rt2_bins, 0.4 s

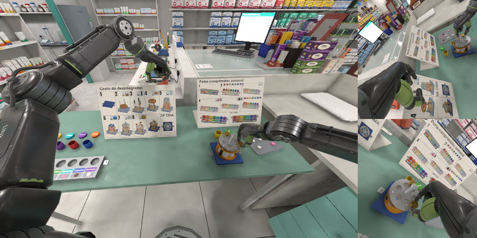R 497 -200 113, 0 0 -100, 97 26 0, 11, tips 15 28 124, 16 64 126, 7 45 69, -10 41 63, -22 40 56. L 604 200 321, 0 0 -100, -64 77 0, 16, tips 17 -25 107, 17 -69 108, 7 -44 74, -10 -41 66, -21 -39 60. Base. Camera 107 15 551, 74 14 -65, 19 -98 0

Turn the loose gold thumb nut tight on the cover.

0 128 128 128 128 128 128 229 116 132 128 138 124 128 128 128 128 128 128 128 128 128 128 128 128 128 128 128 128 211 128 128 128 128 128 128 128 128 128 128 128 128 128 128 128 128 128 128
